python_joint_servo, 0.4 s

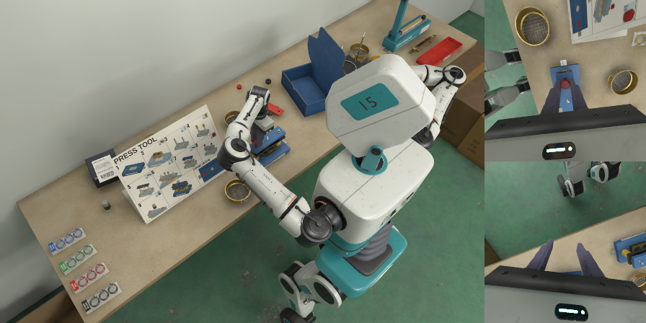R joints 114 79 -103 131 -79 95 -97, 322 -319 977, 0 1 -100, 52 85 0, 61. L joints 104 9 -108 74 108 -80 -30, 513 22 939, 0 0 -100, 100 -2 0, 23. Torso joints 350. Base. Camera -179 702 2172, 43 -38 -82, -65 -76 0
right.servo_j([1.997, 1.382, -1.792, 2.285, -1.377, 1.665, -1.691])
right.gripper.move(0.061)
left.servo_j([1.819, 0.161, -1.876, 1.290, 1.882, -1.390, -0.528])
left.gripper.move(0.023)
torso.move(0.350)
base.move(0.000, 0.000, 0.000)

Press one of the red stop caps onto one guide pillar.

left.servo_j([1.804, 0.162, -1.882, 1.291, 1.870, -1.378, -0.527])
left.gripper.move(0.000)
